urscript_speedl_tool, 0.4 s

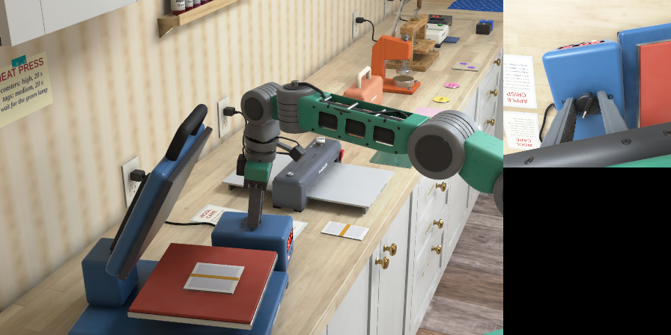R -18 746 1441, -11 99 9, -14 7 -99, 33. Camera 866, -1 40 92, 100 3 0

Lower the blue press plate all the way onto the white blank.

speedl(in_tool([0.001, 0.003, -0.017, 0.01, 0.00, 0.01]), a=5)
rq_move(145)
